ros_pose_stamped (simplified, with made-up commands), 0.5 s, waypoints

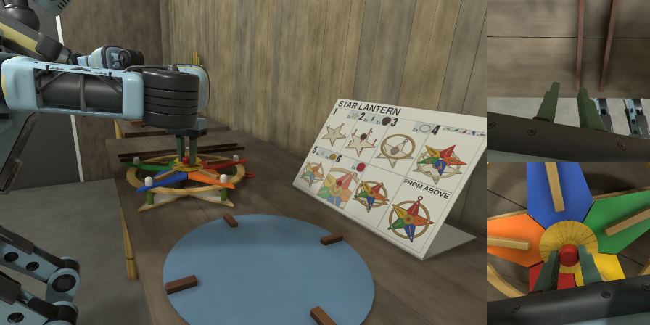R 485 -83 84, 0 0 -100, -65 76 0, 28. L 397 337 158, -1 0 -100, -20 -98 0, 28. Base. Camera 265 -899 338, 43 85 -30, 90 -44 3
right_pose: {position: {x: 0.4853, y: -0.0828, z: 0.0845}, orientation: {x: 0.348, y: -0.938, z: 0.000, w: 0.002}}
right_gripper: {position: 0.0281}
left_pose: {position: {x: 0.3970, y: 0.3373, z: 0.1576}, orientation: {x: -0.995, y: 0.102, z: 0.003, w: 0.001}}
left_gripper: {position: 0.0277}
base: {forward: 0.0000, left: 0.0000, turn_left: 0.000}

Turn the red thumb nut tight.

right_pose: {position: {x: 0.4862, y: -0.0828, z: 0.0848}, orientation: {x: -0.238, y: -0.971, z: 0.003, w: 0.004}}
right_gripper: {position: 0.0181}
left_pose: {position: {x: 0.3971, y: 0.3372, z: 0.1574}, orientation: {x: -0.995, y: 0.102, z: 0.003, w: 0.001}}
base: {forward: 0.0000, left: -0.0001, turn_left: 0.000}
